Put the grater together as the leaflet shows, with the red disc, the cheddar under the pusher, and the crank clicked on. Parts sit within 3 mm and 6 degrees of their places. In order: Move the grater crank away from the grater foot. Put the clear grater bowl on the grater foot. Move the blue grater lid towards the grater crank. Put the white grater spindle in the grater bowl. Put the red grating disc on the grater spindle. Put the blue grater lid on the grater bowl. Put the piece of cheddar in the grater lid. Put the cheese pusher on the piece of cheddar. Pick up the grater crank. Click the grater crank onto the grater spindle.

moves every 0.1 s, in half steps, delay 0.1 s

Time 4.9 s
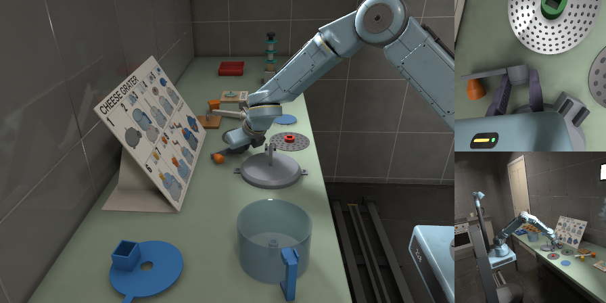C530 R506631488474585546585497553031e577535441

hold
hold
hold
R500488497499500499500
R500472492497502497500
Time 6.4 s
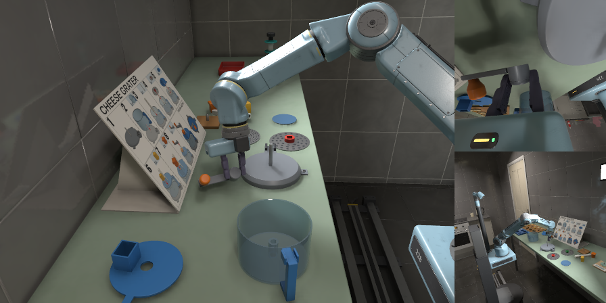C530 R502623432510594467595500530030e571543443

R488512397451516488500
R491514421461512492500
R495516455477508495500
R498520479490504499500
R500518494497502500500
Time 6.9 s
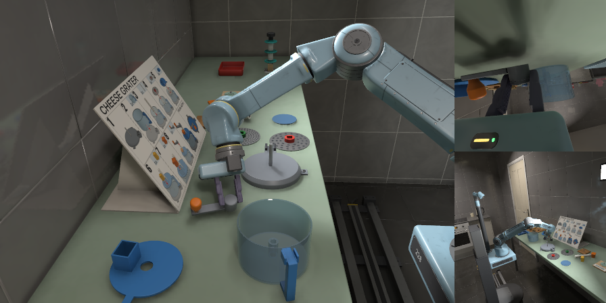C530 R500627414512579440598501521030e568552447

R500518500
hold
R500504500
hold
hold
R500504500500500500513
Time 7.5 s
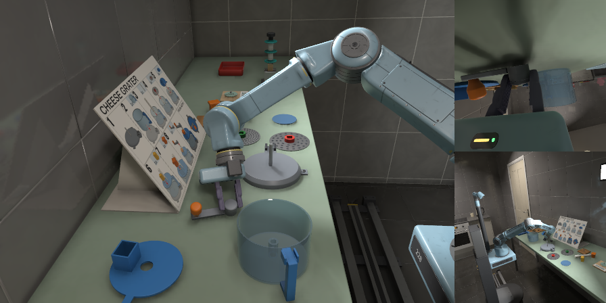C530 R500629414512579439598501521030e567554448

hold
hold
hold
hold
hold
R503490503
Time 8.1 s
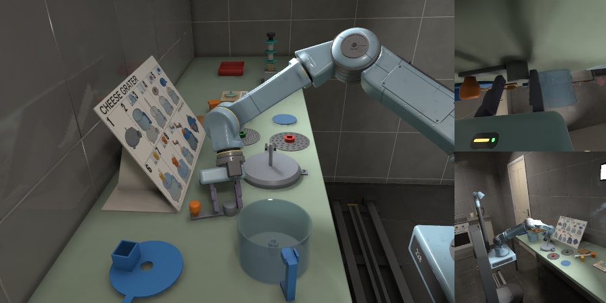C530 R500629414512579439598501521044e567554448

R505478507
R503460511503498500500
R503446511504496501500
R520436496513490504500
R542436478524482506479e535420464
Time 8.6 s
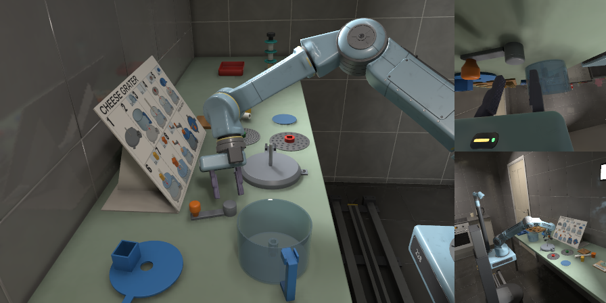C530 R502618415513582444597501525044e571545445

R560438458537474510500e544398446
R570446445542468514500
R576450434545464519500
R576458432543464521500
R570470439538468521500
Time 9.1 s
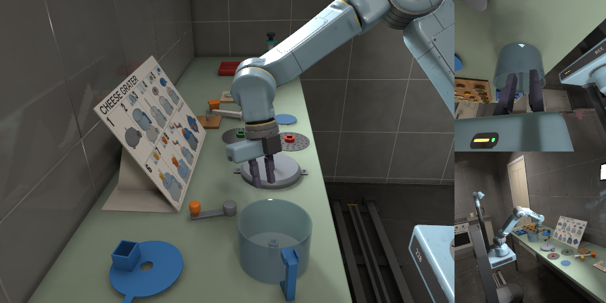C530 R521604400510598482585501552023e587516425

R557480447531474520500
R541490461522480515500
R526498475513488509500
R509504490
hold
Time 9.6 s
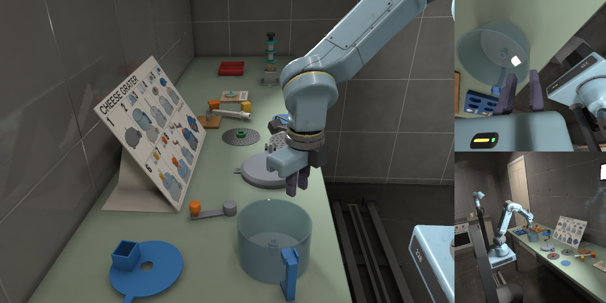C530 R531602391499600501576500565023e596506410

R499500501500500500500
hold
hold
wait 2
R499516499
R499532499
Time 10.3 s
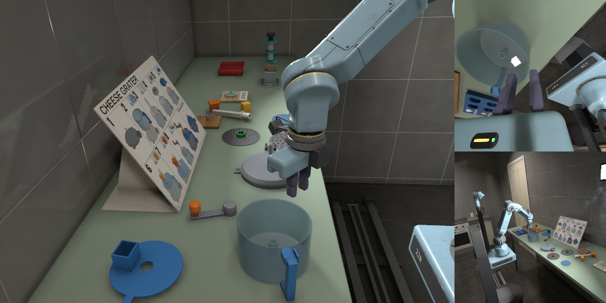C530 R531603391499600501576500565023e596506411

R499546501
R500550503
R499548501
R500544497
R499534499
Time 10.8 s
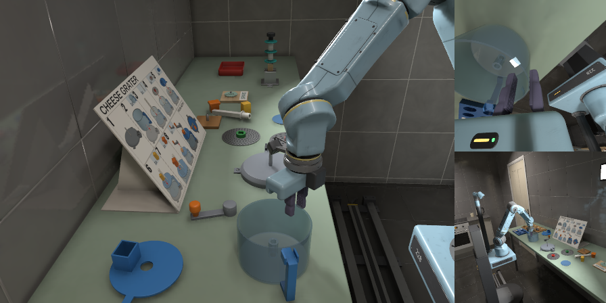C530 R530615392499600501576500565023e588511414

R497522497
R499510499
hold
R500500500
R500500500500500500478
hold
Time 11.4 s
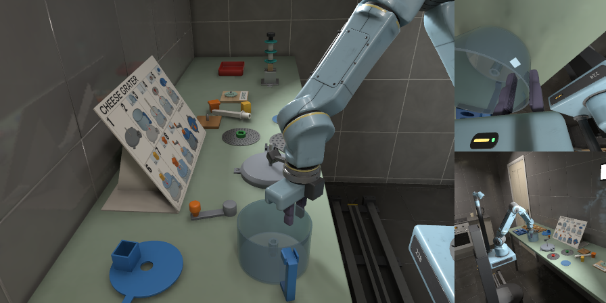C530 R530618391499600501576500565023e585512415

hold
hold
hold
hold
hold
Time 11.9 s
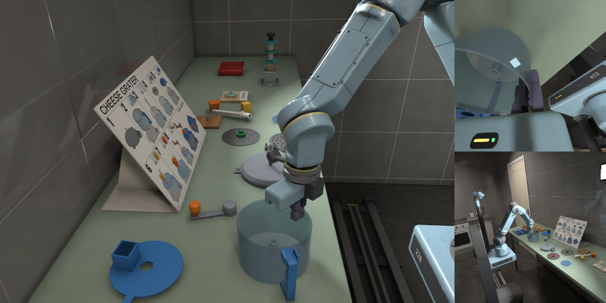C530 R530618391499600501576500565003e585512415

hold
R500482500
R499464504500506500500
R495446514500524500500
R488438527500546500500
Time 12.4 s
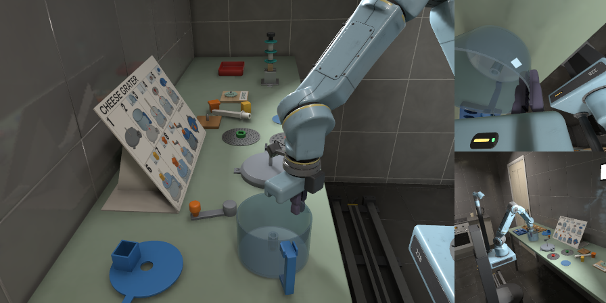C530 R529612393500600501581500559003e589509413

R486442536499560501500
R485452540499566501500
R483462542500570500500
R483468542500570500500
R483470542501570501500
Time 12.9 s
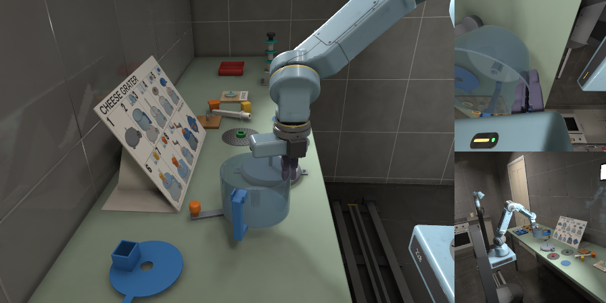C530 R525599403500600501600500501003e594506409

R483474542501568501500
R483478542501568501500e499504504
R483480542499568501500
R486482542499568501500
R485482540501568501500
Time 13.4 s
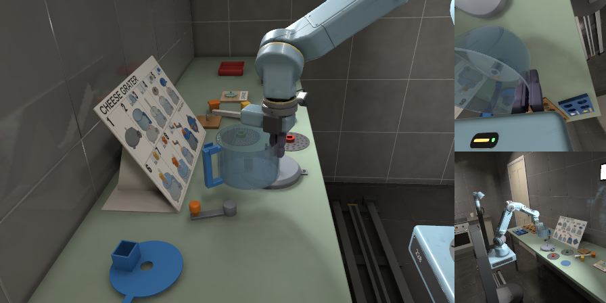C530 R521593414500600500580500440003e594507409

R483484542501568501500
R483486542501568501500
R485488540501568501500
R485486540501570501500
R483488542500568500500
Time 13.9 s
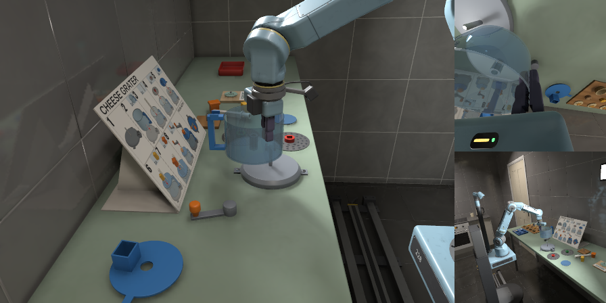C530 R517590426500600501526501404003e590508410

R483490542500568500500
R485494540501566501500
R485494540501568501500
R483494542500568500500
R485496543501568499500
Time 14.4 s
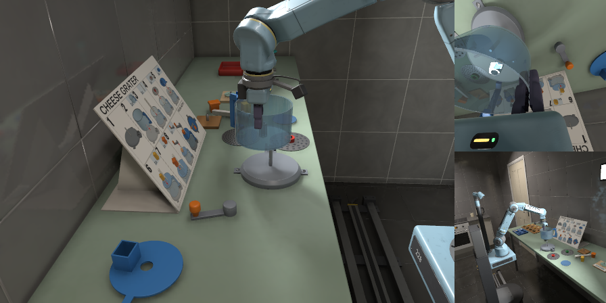C530 R512588437500600500462500408003e585511412

R485500540503566500500
R485504540501568501500e479516514
R483508542501568501500e479518516
R486512539503562500500
R490518526501546499500
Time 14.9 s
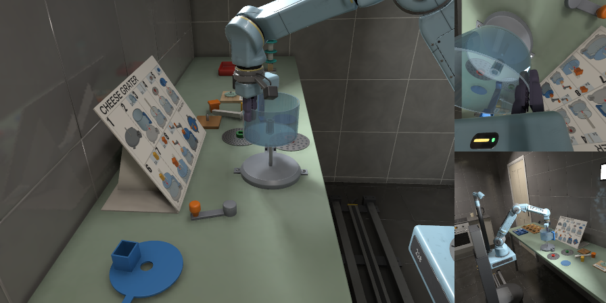C530 R508589448499600500415500447003e579516415

R494520516500526500500
R499512507500512500500
hold
R500500500501500499500
hold
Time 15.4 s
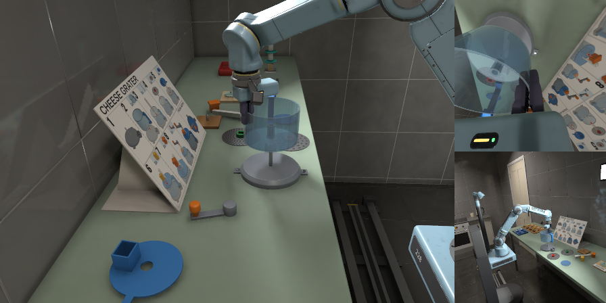C530 R507592450500600500409500459003e577518416

hold
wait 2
R503508500
R504518498
R504520498
R501520499
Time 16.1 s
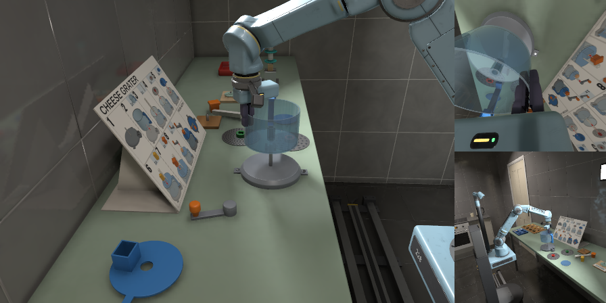C530 R507595450500600500409500458003e577518416

R500524500
R500532500
R500546500
R500556500
R500550500
